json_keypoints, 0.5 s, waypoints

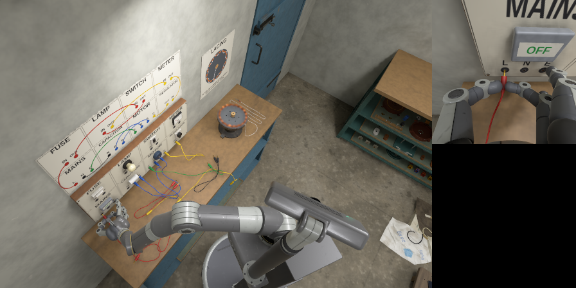R 461 687 928, 77 41 -50, 46 -89 -1, 4, tips 0 -16 160, 30 94 177, 0 12 161, -30 93 177. Base. Camera -119 443 2381, 47 -26 -85, -38 -92 7
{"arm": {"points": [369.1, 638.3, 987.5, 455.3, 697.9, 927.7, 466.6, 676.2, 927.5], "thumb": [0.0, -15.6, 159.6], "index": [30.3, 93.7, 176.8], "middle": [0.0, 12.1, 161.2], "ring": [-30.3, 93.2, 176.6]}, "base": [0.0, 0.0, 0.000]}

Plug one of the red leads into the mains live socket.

{"arm": {"points": [366.7, 636.1, 985.0, 455.7, 695.5, 929.6, 465.1, 677.8, 929.5], "thumb": [0.0, -5.7, 152.9], "index": [30.3, 93.4, 177.0], "middle": [0.0, -1.7, 153.2], "ring": [-30.3, 93.3, 176.5]}}
